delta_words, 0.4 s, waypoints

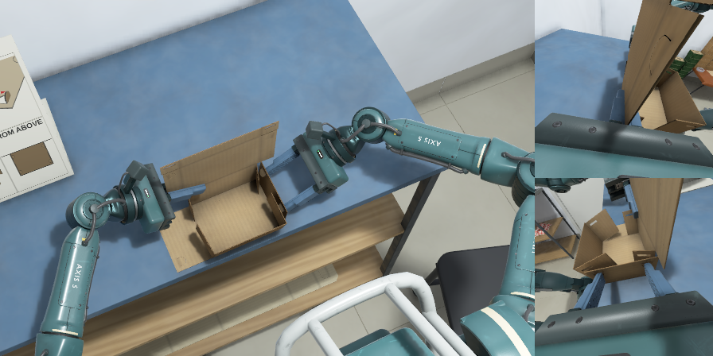R 32 1213 568, -78 51 -36, -42 0 91, 70. L -118 1187 557, 83 38 41, 42 8 -91, 1. Base. Camera 1262, 1 90 44, 100 -1 0

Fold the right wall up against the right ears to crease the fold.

R right 35 down 4 away 16 tipaway 1 tipright 3 open 1 L right 1 tipaway 0 close 1 B500500500
